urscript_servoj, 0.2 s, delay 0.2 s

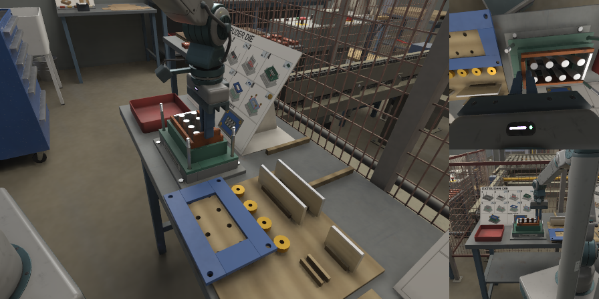R joints 30 23 30 109 -14 52 28, 523 -44 113, 0 1 -100, 36 93 1, 7. Torso joints 504. Base. Camera 143 -404 427, 64 51 -57, 64 -76 3
servoj([0.5266, 0.4063, 0.5314, 1.8944, -0.2509, 0.9038, 0.4967])
rq_move(238)
set_torso([0.504])
set_base([0.000, 0.000, 0.0000])

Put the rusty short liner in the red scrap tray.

servoj([0.5214, 0.3251, 0.5388, 1.8046, -0.1824, 1.0639, 0.5241])
rq_move(255)
